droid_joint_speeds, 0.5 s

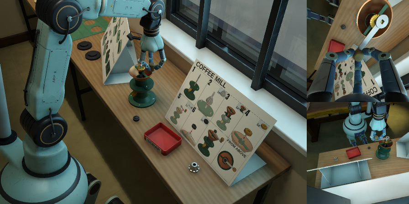R joints 6 5 95 1 68 3, 439 -47 248, 1 0 -100, 99 -16 1, 22, tips 0 -18 146, 17 11 147, -16 9 146. Torso joints 155. Camera -315 -752 988, 54 50 -67, 68 -74 -1

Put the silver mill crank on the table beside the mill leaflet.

[0.01, 0.06, -0.06, 0.00, 0.01, 0.20, 0.95, 0.000, 0.005, -0.004, -0.007, -0.004, -0.006, 0.007, -0.003, -0.005, 0.000]
